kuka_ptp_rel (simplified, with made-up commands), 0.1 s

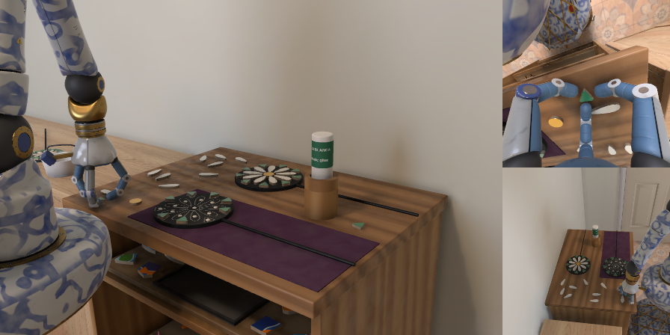R joints -29 14 1 141 -1 25 -11, 307 141 -1, 0 0 -100, 75 67 0, 27, tips 0 -22 132, 19 11 132, -19 10 132. Torso joints 490. Base. Camera -233 -760 391, 72 62 -31, 65 -76 -3

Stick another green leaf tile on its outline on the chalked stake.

GRIP(18.5)
